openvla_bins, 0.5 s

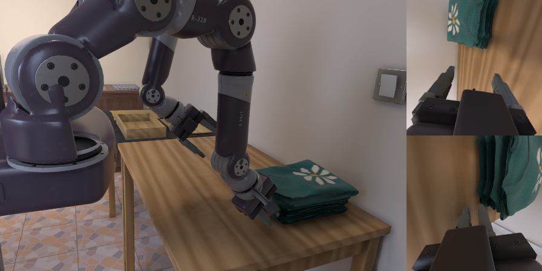R 166 201 766, 49 66 57, 65 -71 26, 19. L 22 18 911, 73 58 37, -64 77 5, 83. Base. Camera 437, 5 -96 -28

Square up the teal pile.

113 91 87 138 139 116 156 127 128 128 129 128 129 255 128 128 128
